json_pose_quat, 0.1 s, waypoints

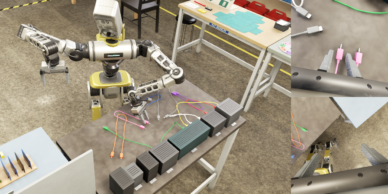R 320 -338 337, 0 0 -100, 0 -100 0, 110. L 370 169 21, 33 38 -87, 75 -66 0, 33. Base. Camera 1575 -195 1289, -73 21 -65, 22 97 8
{"right": {"position": [0.320, -0.338, 0.337], "rotation": [0.000, -1.000, 0.001, 0.000], "gripper": 0.110}, "left": {"position": [0.370, 0.169, 0.021], "rotation": [0.107, -0.879, -0.401, -0.236], "gripper": 0.033}, "base": [0.000, 0.000, 0.000]}

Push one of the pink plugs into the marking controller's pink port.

{"right": {"position": [0.321, -0.338, 0.338]}, "left": {"position": [0.371, 0.170, 0.017]}}
